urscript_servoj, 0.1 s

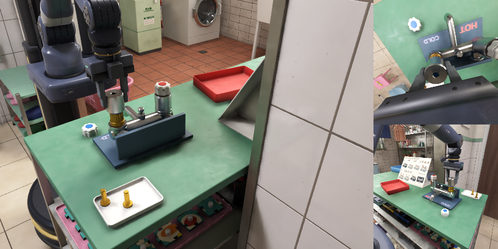R joints 5 42 67 0 72 -2, 588 -47 163, 0 1 -100, 6 100 1, 49. Torso joints 525. Base. Camera 1280 -358 552, -66 53 -54, 63 78 1
servoj([0.0916, 0.7304, 1.1621, 0.0071, 1.2508, -0.0359])
rq_move(142)
set_torso([0.525])
set_base([0.000, 0.000, 0.0000])

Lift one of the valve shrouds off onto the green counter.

servoj([0.0962, 0.7024, 1.1099, 0.0068, 1.3341, -0.0399])
rq_move(164)
set_base([0.000, 0.000, -0.0001])
